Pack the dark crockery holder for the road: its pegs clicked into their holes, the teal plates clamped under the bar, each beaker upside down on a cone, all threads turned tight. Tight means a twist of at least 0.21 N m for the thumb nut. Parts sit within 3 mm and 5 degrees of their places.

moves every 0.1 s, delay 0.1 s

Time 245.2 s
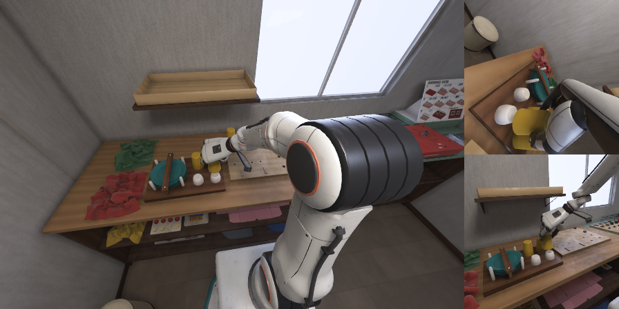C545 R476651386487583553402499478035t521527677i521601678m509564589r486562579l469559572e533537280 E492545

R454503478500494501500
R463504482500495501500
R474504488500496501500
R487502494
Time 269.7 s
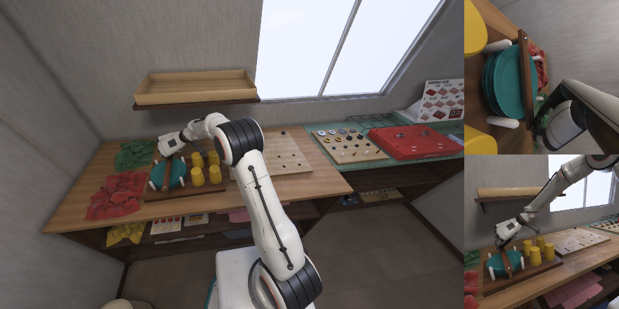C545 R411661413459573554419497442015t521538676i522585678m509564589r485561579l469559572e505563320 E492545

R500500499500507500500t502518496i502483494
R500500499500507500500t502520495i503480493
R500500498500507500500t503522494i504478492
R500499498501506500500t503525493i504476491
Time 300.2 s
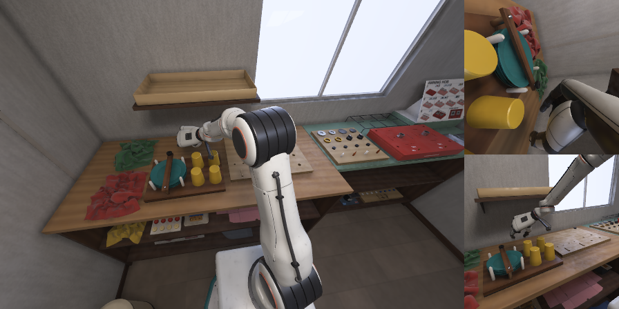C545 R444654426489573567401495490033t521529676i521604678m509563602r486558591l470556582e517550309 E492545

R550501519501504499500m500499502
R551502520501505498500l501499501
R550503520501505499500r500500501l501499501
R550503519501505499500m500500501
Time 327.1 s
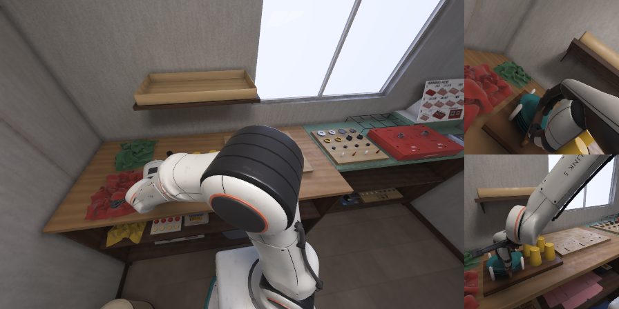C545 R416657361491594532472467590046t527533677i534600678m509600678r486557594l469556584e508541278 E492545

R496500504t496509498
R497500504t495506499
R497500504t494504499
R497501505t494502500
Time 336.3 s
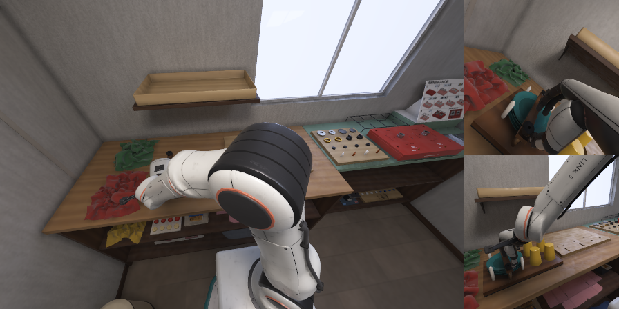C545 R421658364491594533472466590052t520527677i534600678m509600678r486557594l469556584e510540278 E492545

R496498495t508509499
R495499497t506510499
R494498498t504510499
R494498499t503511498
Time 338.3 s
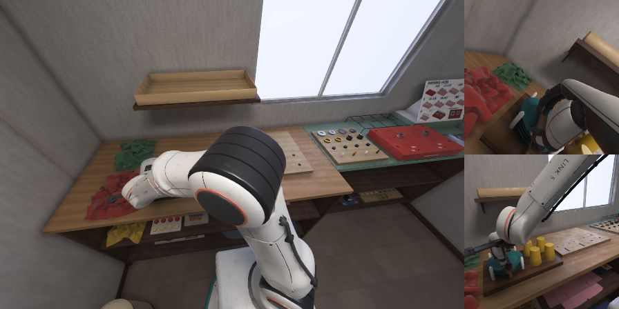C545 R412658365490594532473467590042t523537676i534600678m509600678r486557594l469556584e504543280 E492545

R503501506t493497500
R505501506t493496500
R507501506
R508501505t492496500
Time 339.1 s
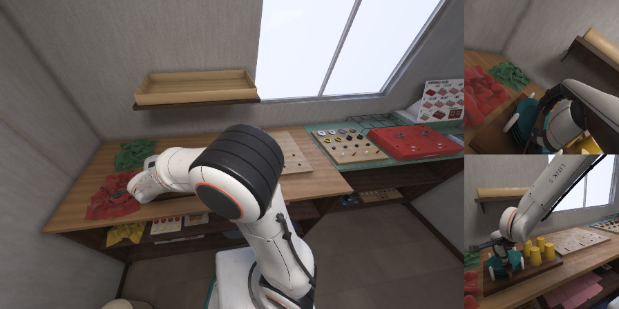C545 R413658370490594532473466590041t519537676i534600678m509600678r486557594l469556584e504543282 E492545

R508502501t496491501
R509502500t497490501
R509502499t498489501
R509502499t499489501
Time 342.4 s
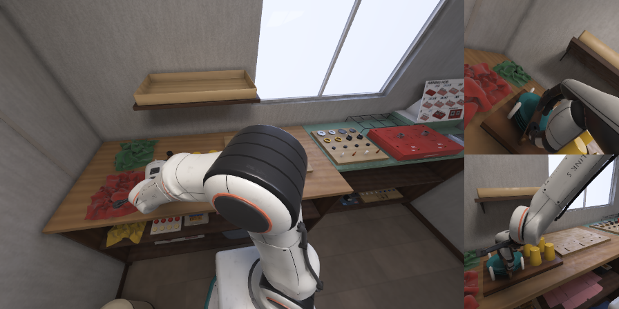C545 R418657361491594532472467590048t523531677i534600678m509600678r486557594l469556584e509540278 E492545

R502485500501498501500t500509498
R504490500501494501500t498498500
R506496501502489500500t497494501
R506498502502485499500t498493502
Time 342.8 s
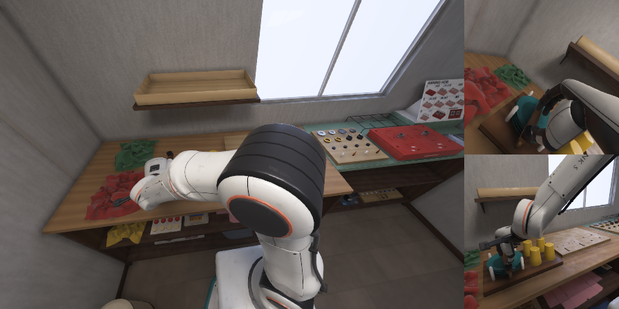C545 R419653361488594533467465588041t523538675i534601679m509600678r486557594l469556584e513539276 E492545

R506500501502484499500
R504500500501484499500
R503501499501485498500t500499500
R503500500500487499500
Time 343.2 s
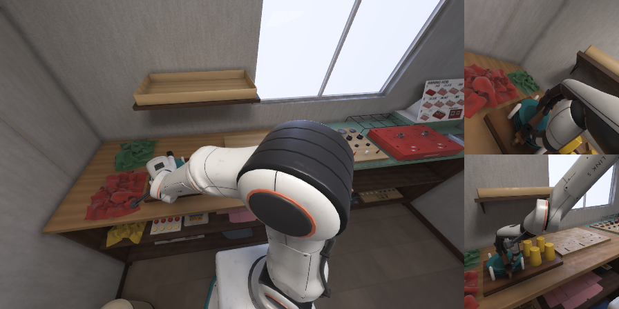C545 R420653361483593532446464576047t521533677i534601679m509600678r486557594l469556584e518538275 E492545

R503500500500489499500
R503500500500490499500
R501499499500491499500
R501499499500492499500
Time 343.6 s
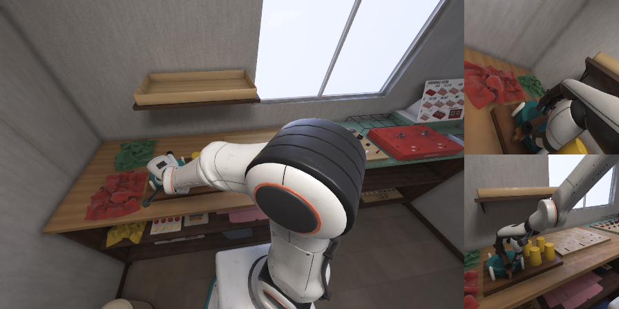C545 R421654361481594529433466566047t521532677i534601679m509600678r486557594l469556584e521537276 E492545

R501499500500493500500
R502500500500493500500
R501499500500493499500
R501499499500494499500
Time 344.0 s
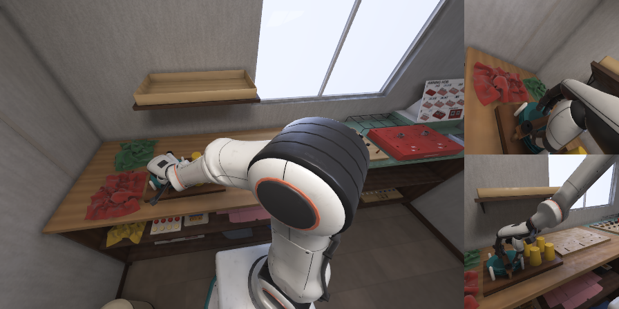C545 R421654361479594527425467558047t521532677i534601679m509600678r486557594l469556584e521537277 E492545

R501499499500494499500
R501500500500494499500
R501500500500494499500
R501499500500493499500
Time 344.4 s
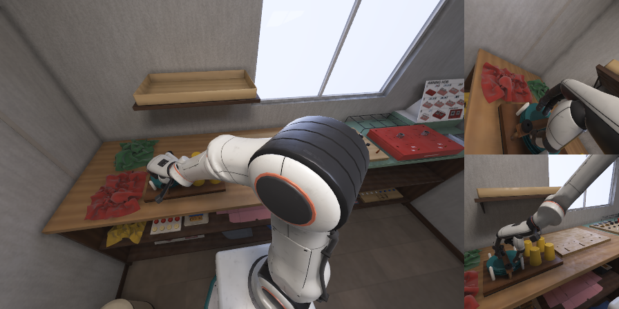C545 R421654361479594526420468551047t521532677i534601679m509600678r486557594l469556584e522537277 E492545

R501499500500492499500
R501500500500492499500
R501500499500491499500
R501499499500489498500
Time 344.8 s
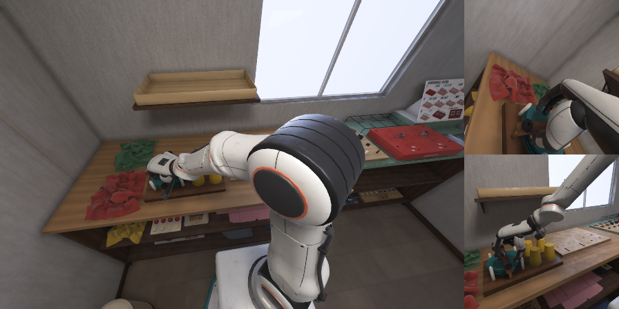C545 R421654361478595524414470541047t521532677i534601679m509600678r486557594l469556584e521538279 E492545

R500499499499486497500
R500500500499484497500
R501501500499483496500
R501501500500482496500
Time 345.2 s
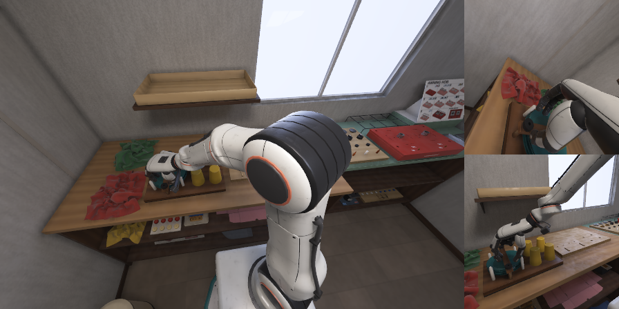C545 R420654361478596519406474521047t521532677i534601679m509600678r486557594l469556584e520539283 E492545

R501501500500482496500
R500500500499482496500
R500500499499482496500
R500501499499482496500
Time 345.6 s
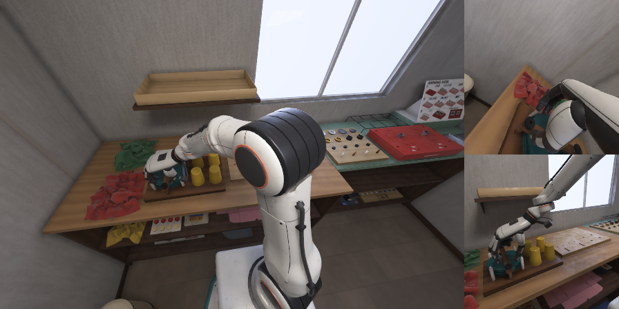C545 R420655361480597512402480495047t521532677i534601679m509600678r486557594l469556584e517541289 E492545

R499500499499481496500
R499500500500482496500
R500501500500482495500
R499501500499482495500
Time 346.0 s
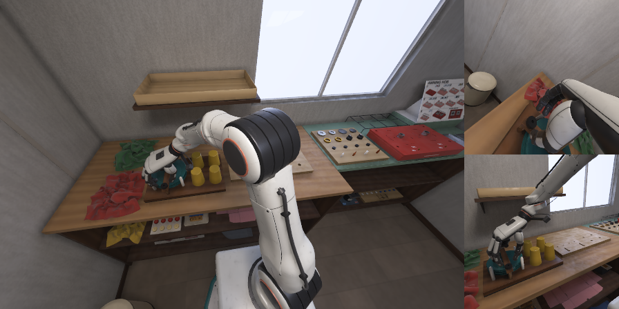C545 R420656360484598507406487468047t521532677i534601679m509600678r486557594l469556584e512545297 E492545

R499501500499482496500
R499501499499482496500
R499501499499482495500
R499502499500482495500
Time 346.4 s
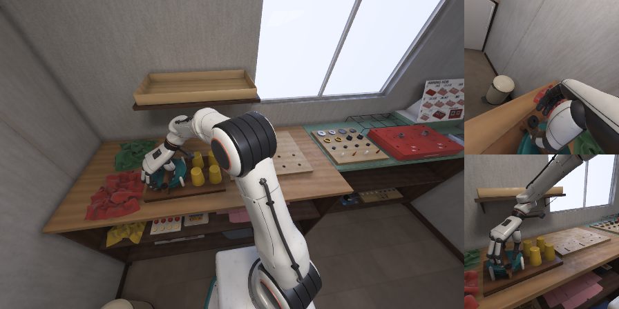C545 R420657360490599502418493443047t521532677i534601679m509600678r486557594l469556584e506551305 E492545

R499502499500482496500
R499502499499482496500
R499503499499484495500
R499505498500487496500
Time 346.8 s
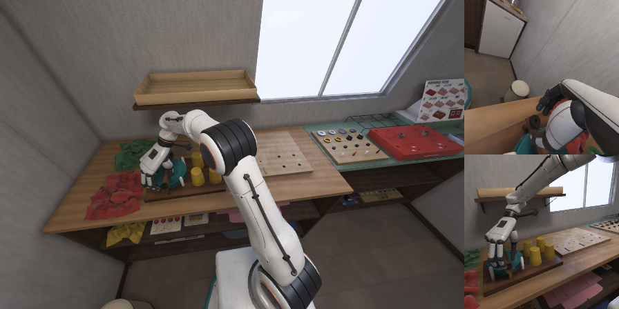C545 R420658360496600500436497423047t521532677i534601679m509600678r486557594l469556584e499558311 E492545

R500504498500491497500
hold
R501499500500499500500
hold
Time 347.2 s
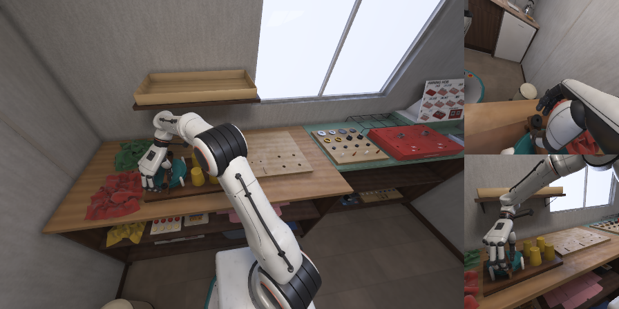C545 R419659360500600500445500417047t521532677i534601679m509600678r486557594l469556584e495563314 E492545

hold
hold
hold
R501499498
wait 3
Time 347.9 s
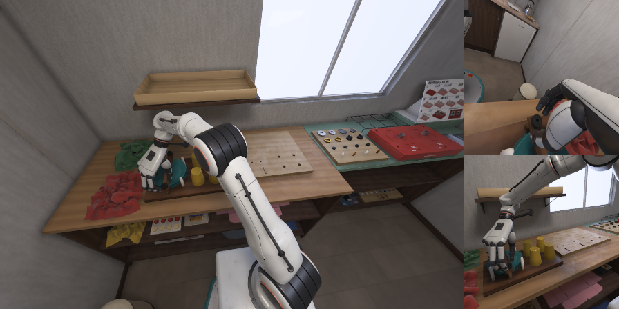C545 R419659360500600500445500416047t521532677i534601679m509600678r486557594l469556584e495563314 E492545

R501503498t500506500i500493500m500495500
R501506497
R501505497t500506500i500493500m500495500
Rt500505500i500493500m500495500
Rt500505500i500493500m500495500
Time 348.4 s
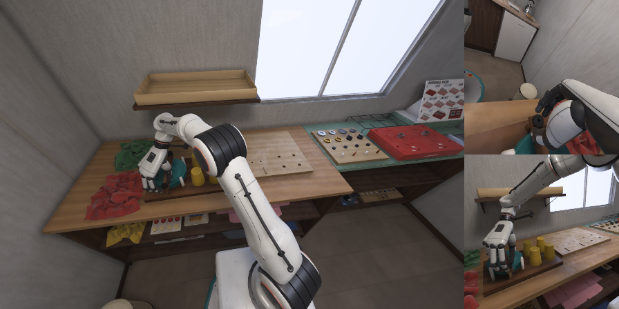C545 R419662359500600500445500416036t522538677i534594679m509595678r486557594l469556584e495563314 E492545

Rt500505500i500493500m500495500
Rt499500500i500493500m500495500
Ri500498499m500495500
Rm500495500
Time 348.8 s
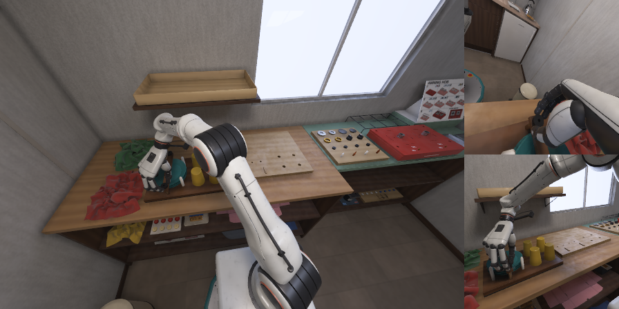C545 R419661359500600500445500416026t522541677i534588679m509589678r486557594l469556584e495563314 E492545

Rt500508498i499493498m500497499
Rt502522494i498486496m500492496r500501497l501500497
Rt503533489i497480494m499487493r500500496l501501496
Rt504536487i496480493m499485492r500500496
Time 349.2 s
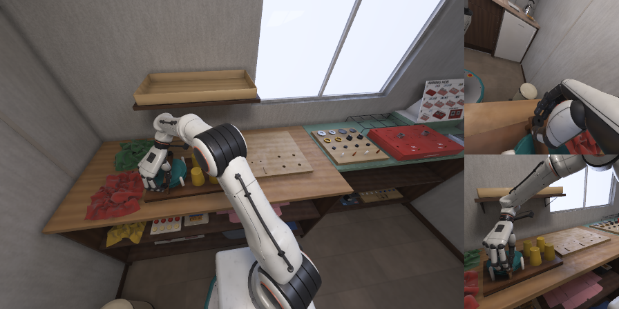C545 R419661359500600500445500416024t521541677i535586679m509587678r486557593l470556584e495563314 E492545

Rt503528491i496484495m500489495r500500496l501501496
Rt502526492r500500496
R501499499r500501496l501501497
R501499499500500500500r500501496l500501497
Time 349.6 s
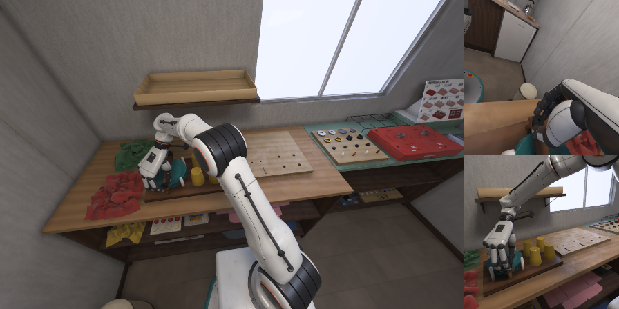C545 R419662359500600500445499416022t521543676i535585679m509586677r486557587l470557579e495563314 E492545

R501499499500504500500
R501499499500509500500t503527492r500501496l500501497
R501499499500512500500
R501499500500512500500t504530490i496483494m499487494r499501497l500501497
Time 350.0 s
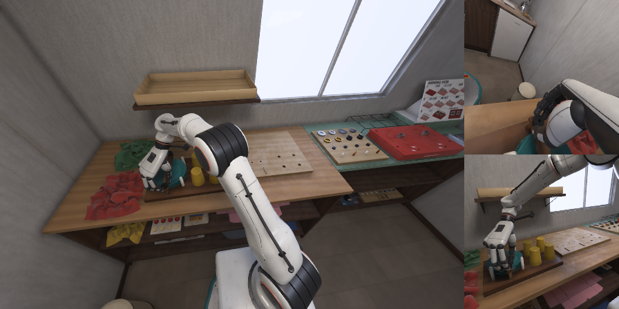C545 R419662359500600499440499420022t520543676i535585679m509586677r486558583l470558575e496562313 E492545

R501499500500511500500t505527492i497485495m499489495r499501498
R501499500501511501500t506529491i497484495m499488495r499502498
R501499500501512501500t508532489i496483494m499486494
R501499499501512500500t508535487i495481493m499484493r500502499
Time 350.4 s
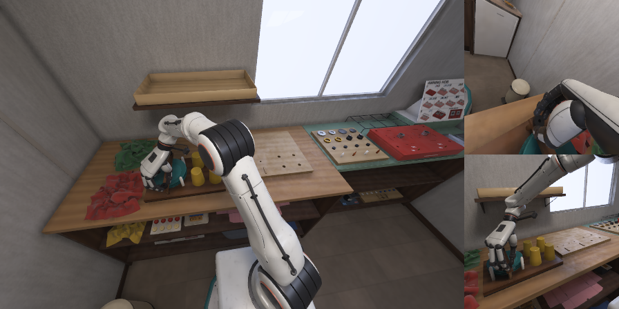C545 R419662359500600499427499432021t518543676i535584679m509587677r486560580l469559572e499558311 E492545

R501499499500511500500t509534488
R501499500501512500500t509535488
R501499500501512500500t510537486i496480492m500483492
R501499500501511501500
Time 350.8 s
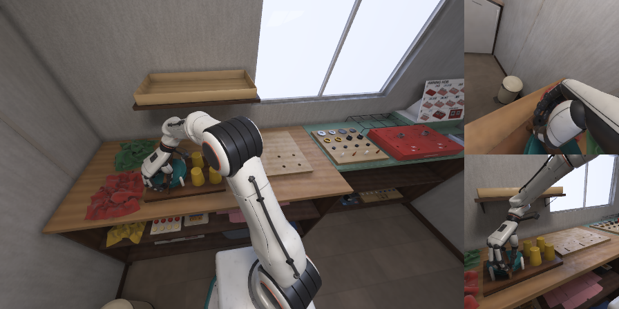C545 R419662359500600499416500446021t518544676i535584679m508587677r486561580l469559572e502554308 E492545

R501499500500512501500
R501499499501512500500
R501499499501512500500
R501499499501512500500t512536486
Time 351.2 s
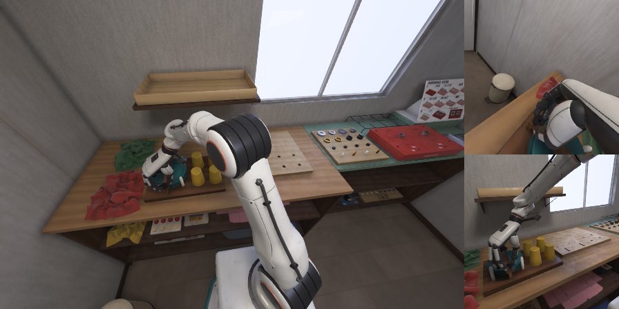C545 R419662359500600499408499461020t517544676i536583678m509587678r486561580l469559572e505551304 E492545

R501499500500512500500
R501498500500511500500t514536487m499482492
R501499500501509500500
R501499499501506500500
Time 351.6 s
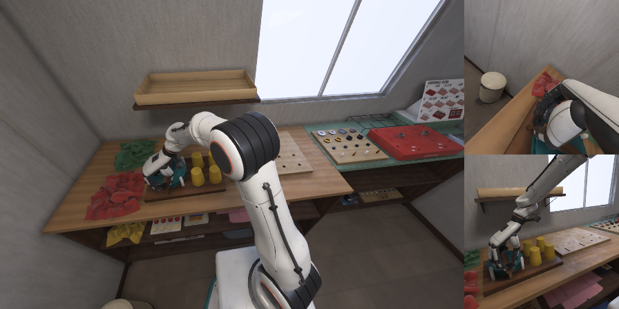C545 R419662359500600499403499477020t517544676i536583678m509587678r486561580l469559572e507548301 E492545

R501499499501505500500t515537486i494480492
R501499500501504500500
R501499500500504500500
R501499500500505500500
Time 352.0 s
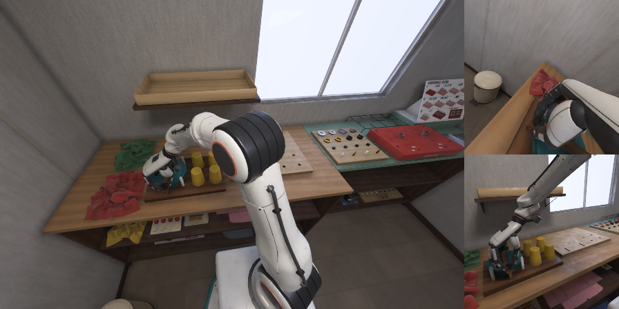C545 R419662359500600500401500484020t518544676i534583678m509587678r486561580l469559572e508547299 E492545

R501499500500505500500
R501499500501505500500t515537486
R502499500501505500500
R502499500500505500500
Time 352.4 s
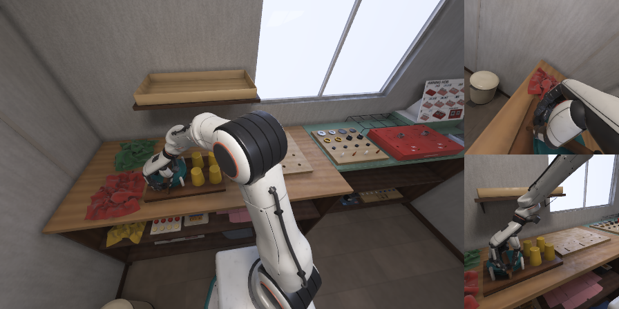C545 R419662359500600500401500490020t518544676i534583678m509587678r486561580l469559572e509546298 E492545

R501499500500505500500
R501499500500505500500
R501499500500505500500t515537485
R501499500501504500500
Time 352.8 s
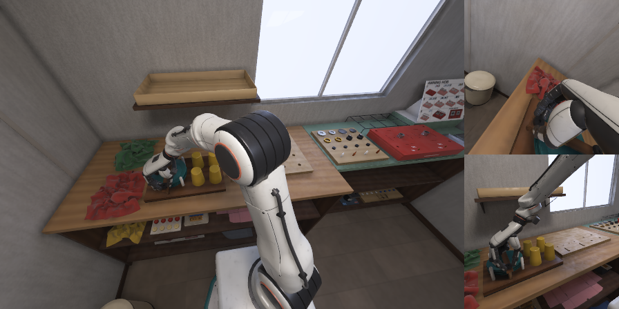C545 R419662359500600500400500496020t519544676i534583678m509587678r486561580l469559572e509546297 E492545

R502499500501505500500
R501499499500500500500
hold
hold
